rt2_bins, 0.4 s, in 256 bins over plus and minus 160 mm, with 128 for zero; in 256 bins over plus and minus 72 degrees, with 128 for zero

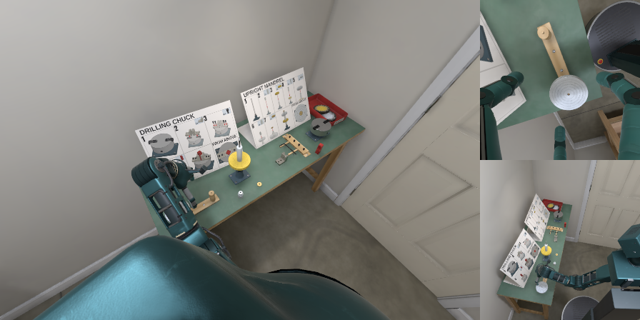R 178 452 170, 0 0 -100, -88 -47 0, 115, tips 0 -66 153, 57 33 153, -57 33 152. Base. Head 46 52. Camera 82 54 825, 42 44 -79, 72 -69 0

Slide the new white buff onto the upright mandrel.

0 95 130 108 129 128 136 55 128 128 128 128 128 128 128 128 128 128 128 128 128 128
